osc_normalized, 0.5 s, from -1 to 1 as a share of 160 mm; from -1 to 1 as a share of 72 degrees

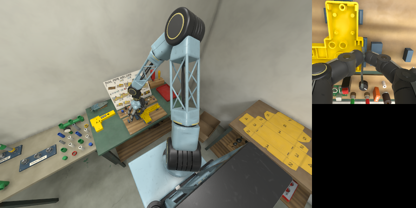R 549 13 88, -6 2 -100, -3 100 2, 0, tips 0 -12 175, 30 95 176, 0 9 177, -30 95 176. Base. Camera 6 164 875, 55 -32 -77, -51 -86 0

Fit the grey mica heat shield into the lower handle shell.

[-0.018, -0.020, -0.036, 0.005, 0.001, 0.000, 1.00, 0.000, 0.000, 0.000, 0.000, 0.000, 0.000, 0.000, 0.000, 0.000, 0.000, 0.000, 0.000, 0.000, 0.000, 0.000]
